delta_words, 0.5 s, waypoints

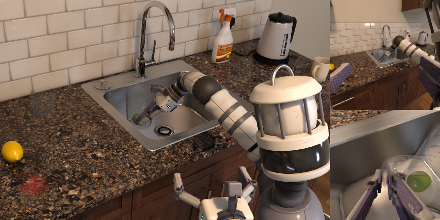R -7 868 1271, -67 73 -13, -19 0 98, 9. L 138 543 614, -14 7 99, 99 1 14, 120. Camera 1746, 5 54 84, 100 -9 0

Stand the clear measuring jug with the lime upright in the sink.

R right 2 down 62 away 1 tipaway 0 close 9 L right 0 tipaway 0
